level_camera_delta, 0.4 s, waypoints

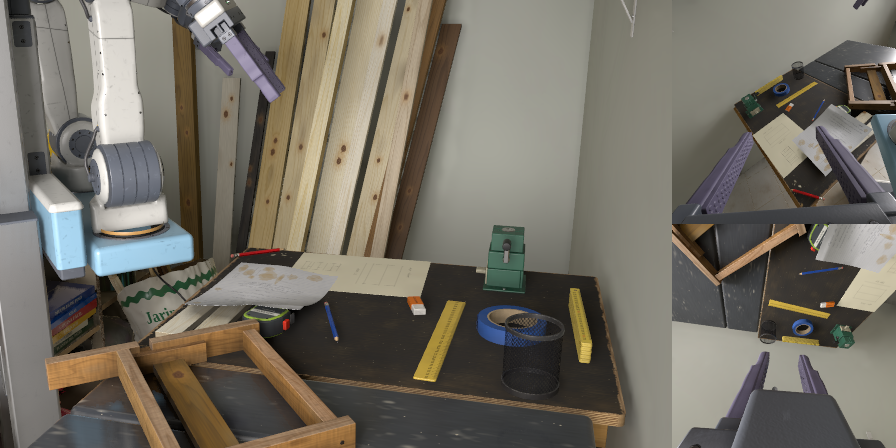R -87 120 1055, 58 81 2, 8 -8 99, 37. L -184 130 1571, 63 53 -57, -73 14 -67, 80. Camera 539, 0 29 96, 100 0 0

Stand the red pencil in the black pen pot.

R604577593508491483500 L500500500
